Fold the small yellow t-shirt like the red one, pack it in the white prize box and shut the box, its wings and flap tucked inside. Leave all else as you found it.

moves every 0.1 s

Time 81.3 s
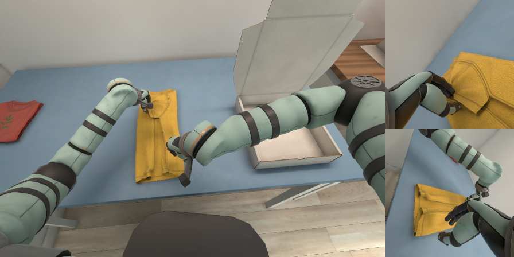C556 R490615304509600501424506564026t512520604i518558606m503559605e576553302 L451631367500600500493500400020t513477604i518445605m503445605e413599281 E505550

L485497512500497500500
L485497511500496500500
L485496510501497500500
L486494506501498500500
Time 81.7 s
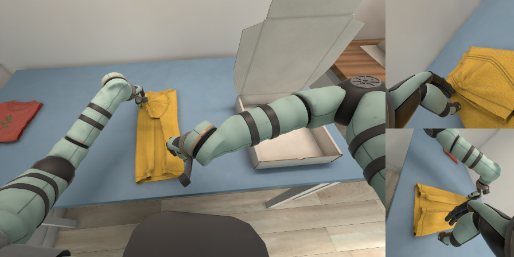C556 R490615304509600501424506564026t512520604i518558606m503559605e576553302 L444630373500600499498499400020t513477604i518445605m503445605e412596283 E505550

L488493502
L491489500500499500500
L492484499
L493481497
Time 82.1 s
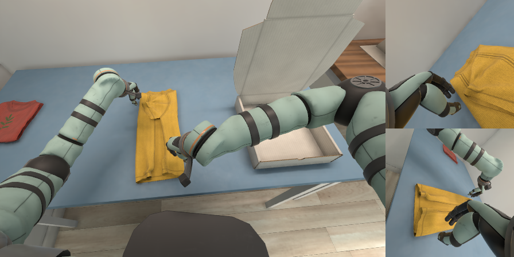C556 R490615304509600501424506564026t512520604i518558606m503559605e576553302 L439626374500600500500500400020t513477604i518445605m503445605e410595284 E505550

L495481495
L497483495
L498487496
L500492497
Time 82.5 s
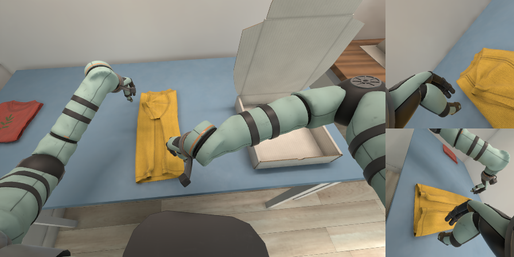C556 R490615304509600501424506564026t512520604i518558606m503559605e576553302 L437619373500600500500500400020t513477604i518444605m503445605e408593283 E505550

hold
hold
hold
B499504505
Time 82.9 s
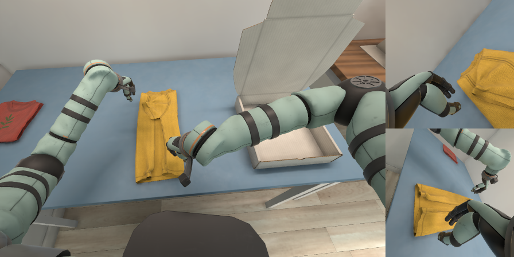C556 R490615304509600501424506564026t512520604i518558606m503559605e576553302 L437619373500600500500500400020t513477604i518444605m503445605e408593283 E505550

B495516518
B490531534
B487540546
B487541548
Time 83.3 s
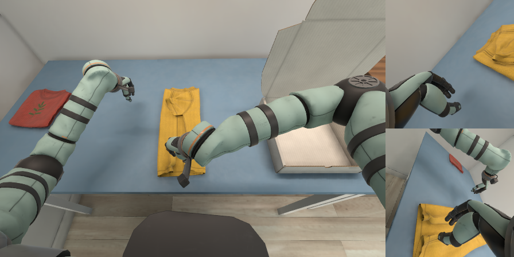C556 R489615304509600501424506564026t512520604i518558606m503559605e578553301 L436619372500600500500500400020t513477604i518444605m503445605e410593285 E505550

B489535540
B494521524
hold
L511496501500500502500
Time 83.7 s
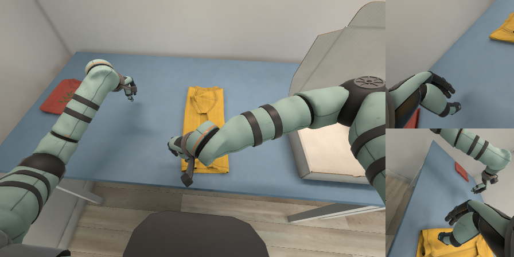C556 R492615305509600501424506564026t512520604i518558606m503559605e579553302 L439619373501600500500500400020t513477604i518444605m503445605e410593284 E505550

hold
hold
hold
hold
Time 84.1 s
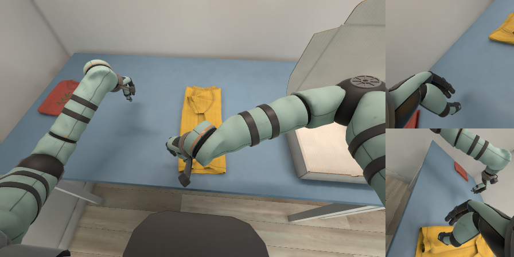C556 R490615304509600501424506564026t512520604i518558606m503559605e576553302 L437619373500600500500500400020t513477604i518444605m503445605e408593283 E505550

hold
hold
hold
hold
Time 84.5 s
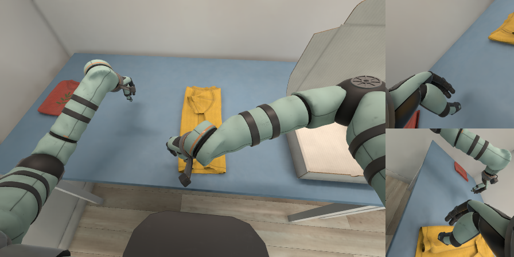C556 R490615304509600501424506564026t512520604i518558606m503559605e576553302 L437619373500600500500500400020t513477604i518444605m503445605e407593284 E505550

R504499499500501500500i500501500 L503498493500501500500i500499500m500499500
R510499499500503501500t501499500m500501500 L507498486500503500500t500502500i500498500m500498500
R516499498500505502500 L513498479500505500500
R521499499501507502500t500498500i500502500m500502500 L519498474500507500500t500503500i500497500m500497500
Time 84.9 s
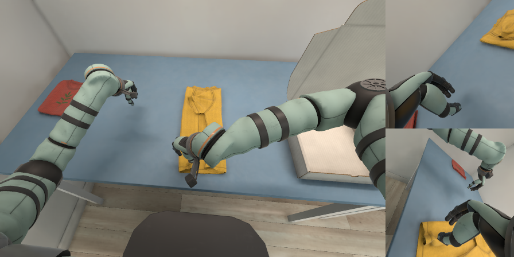C556 R494615304507600501426505568027t513519604i518559606m503559605e580554301 L440619368500600500496500400023t513478604i518443605m503443605e407595280 E505550

R524500499500508502500t500499500 L522498470500508500500
R524501499500508502500t500498500i500502500m500502500 L523498467500508500500t500503500i500497500m500497500
R523502499500508502500 L523499467500508500500
R522502499500509502500t500498500i500502500 L523499467499509499500t500503500i500498500m500497500
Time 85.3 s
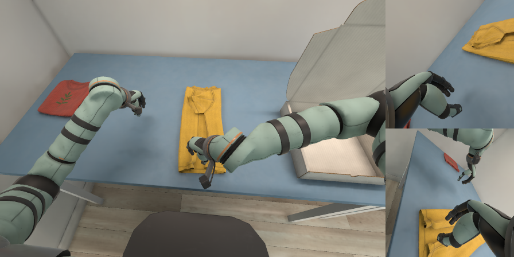C556 R504616304504600500435502576031t513518604i518561606m503561605e590556297 L449619354499600501484501401029t513481604i518440605m503440605e405599274 E505550

R520502500500509502500m500501500 L524499467499509499500i500498500
R518502499500508502500t500498500i500502500m500502500 L524499468500508500500t500503500i500497500m500497500
R515502499501507502500 L524499468500508500500
R514502499501507501500t500498500i500502500m500502500 L524499468499507500500t500503500i500498500m500498500
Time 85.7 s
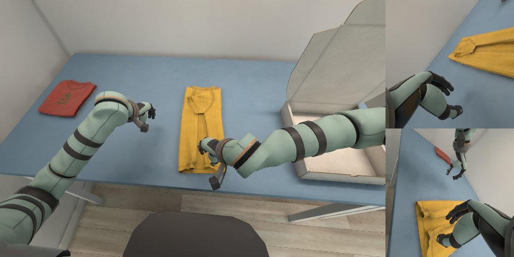C556 R512618305500600501446499584035t513516604i518563606m503563605e597558293 L461619339500600501470501405035t512484604i518437605m503437605e405603268 E505550

R513502500500506500500 L524500466499506500500
R512502499500505500500t500498500i500502500m500502500 L524500466500505500500t500502500i500498500m500498500
R511502499500505500500t500498500 L525501466500505500500t500502500
R511503499500505500500t500497500i500502500m500502500e506499496 L525502466499505500500t500502500i500497500m500497500
